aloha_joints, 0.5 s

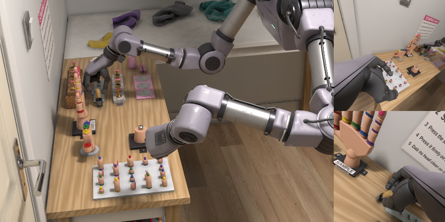R joints 26 1 85 1 -73 1, 626 -280 66, 2 1 -100, 100 -2 2, 23, tips 15 28 124, 22 66 125, 5 66 125, -11 40 66, -27 38 59. L joints 3 58 114 95 -68 23, 441 311 182, -29 -67 -69, -96 25 16, 23, tips 15 -20 125, 23 -73 125, 5 -43 74, -11 -40 66, -27 -38 59. Torso joints 489. Base. Camera 565 1565 949, -9 -88 -47, -99 13 -5
[0.049, 1.010, 1.987, 1.657, -1.183, 0.403, 0.24, 0.015, -0.020, 0.125, 0.023, -0.073, 0.125, 0.005, -0.043, 0.074, -0.011, -0.040, 0.066, -0.027, -0.038, 0.059, 0.453, 0.025, 1.486, 0.023, -1.270, 0.022, 0.24, 0.015, 0.028, 0.124, 0.022, 0.066, 0.125, 0.005, 0.066, 0.125, -0.011, 0.040, 0.066, -0.027, 0.038, 0.059, 0.489, 0.000, 0.000, 0.000]

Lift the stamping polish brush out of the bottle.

[0.045, 1.011, 1.989, 1.658, -1.179, 0.404, 0.25, 0.014, -0.020, 0.124, 0.023, -0.074, 0.125, 0.005, -0.043, 0.074, -0.011, -0.040, 0.066, -0.027, -0.038, 0.059, 0.579, -0.160, 1.148, -0.727, -1.415, 1.100, 0.21, 0.015, 0.030, 0.125, 0.022, 0.063, 0.126, 0.005, 0.062, 0.125, -0.011, 0.040, 0.066, -0.027, 0.037, 0.059, 0.489, 0.000, 0.000, 0.000]
